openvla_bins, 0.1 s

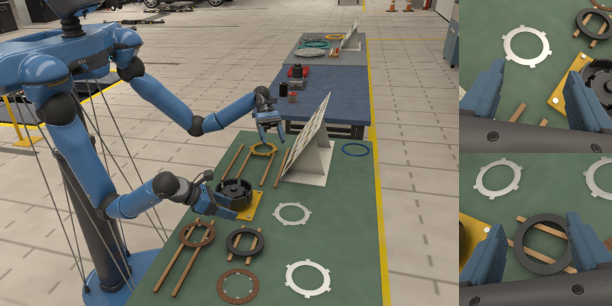R 0 173 1081, 82 37 43, 25 46 -85, 64. L 174 -49 1365, 18 89 -43, -98 14 -12, 64. Base. Camera 848, -6 -87 -49

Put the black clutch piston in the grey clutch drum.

129 134 132 128 128 128 174 129 134 131 128 128 128 174 128 128 128
